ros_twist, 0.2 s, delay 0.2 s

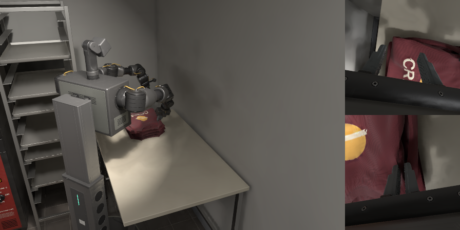R 699 -5 95, 13 47 -87, 82 -55 -17, 10. L 785 130 227, 45 -2 -90, -62 -73 -29, 60. Base. Camera -1003 -1076 1079, 79 44 -43, 49 -87 1

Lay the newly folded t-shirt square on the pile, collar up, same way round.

right_twist: {linear: {x: -0.004, y: 0.006, z: 0.004}, angular: {x: 0.00, y: 0.00, z: 0.00}}
right_gripper: {position: 0.006}
left_twist: {linear: {x: 0.000, y: 0.000, z: 0.000}, angular: {x: 0.00, y: 0.00, z: 0.00}}
left_gripper: {position: 0.060}
cmd_vel: {linear: {x: 0.000, y: 0.000}, angular: {z: 0.00}}
